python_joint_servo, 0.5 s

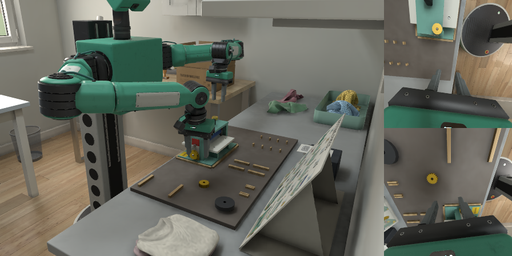R joints 93 50 -97 110 -84 78 -39, 543 -201 108, -2 15 -99, -99 -15 0, 51. L joints 94 52 -83 131 98 -96 -16, 422 197 185, -1 0 -100, -100 8 1, 36. Torso joints 556. Base. Camera 998 -1008 546, -48 80 -36, 86 51 1
right.servo_j([1.629, 0.867, -1.697, 1.923, -1.473, 1.360, -0.681])
right.gripper.move(0.051)
left.servo_j([1.637, 0.913, -1.455, 2.282, 1.713, -1.670, -0.276])
left.gripper.move(0.036)
torso.move(0.556)
base.move(0.000, 0.000, 0.000)

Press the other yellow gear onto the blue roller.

right.servo_j([1.681, 0.572, -1.957, 1.792, -1.843, 1.663, -0.591])
left.servo_j([1.632, 0.914, -1.458, 2.285, 1.707, -1.666, -0.275])
torso.move(0.559)
